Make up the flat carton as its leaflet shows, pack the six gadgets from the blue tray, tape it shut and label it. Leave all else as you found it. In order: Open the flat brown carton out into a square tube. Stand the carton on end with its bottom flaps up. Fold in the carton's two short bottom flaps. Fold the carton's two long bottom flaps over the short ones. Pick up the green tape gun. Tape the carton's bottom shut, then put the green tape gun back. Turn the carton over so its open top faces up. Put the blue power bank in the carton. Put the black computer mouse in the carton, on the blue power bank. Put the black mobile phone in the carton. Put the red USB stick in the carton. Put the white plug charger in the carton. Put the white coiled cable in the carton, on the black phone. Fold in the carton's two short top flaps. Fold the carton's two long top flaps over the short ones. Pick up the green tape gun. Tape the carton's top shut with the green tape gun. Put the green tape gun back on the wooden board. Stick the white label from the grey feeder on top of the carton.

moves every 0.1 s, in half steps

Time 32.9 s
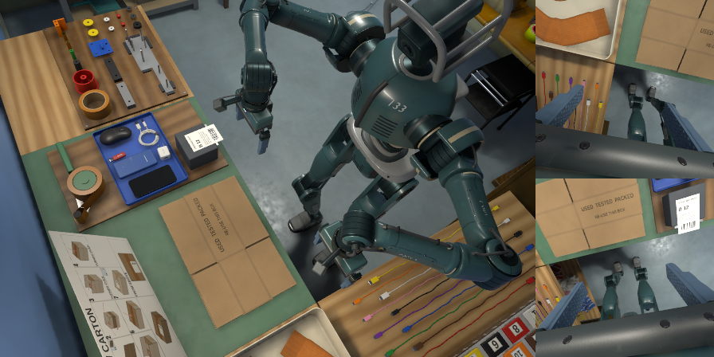C561 R512716400501600500451501587110e512673475 L562729320499600499450500587110e636687308

R504500499499502498500
R509502496498504494500
R518504491494508490500
R527504487491512482500
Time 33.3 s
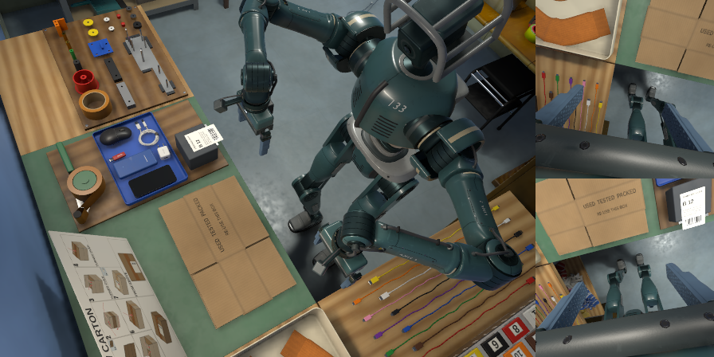C561 R514716399505600497454505589110e511674475 L562729319499600499450500587110e636687308

R535502486490514476500e496508506
R543500483489518472500e496508506
R549496478489524466500e495512509
R555490476488528459500e493518509
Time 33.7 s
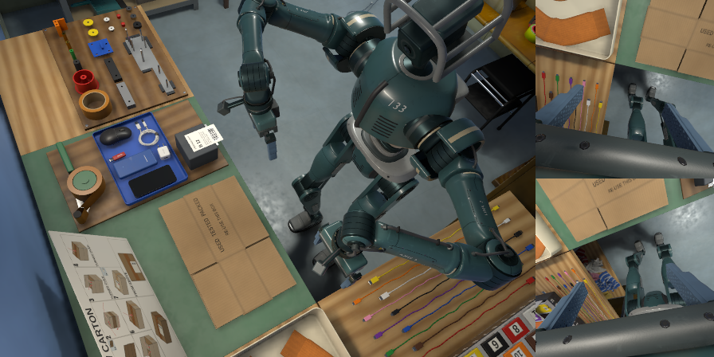C561 R523716395524596487470520593110e510676477 L562729319499600499450500587110e636687308

R561482474489530455500e492520512
R564472472490534448500e491522516
R566462472495538439500e491526514
R562448471499542432500e491528516
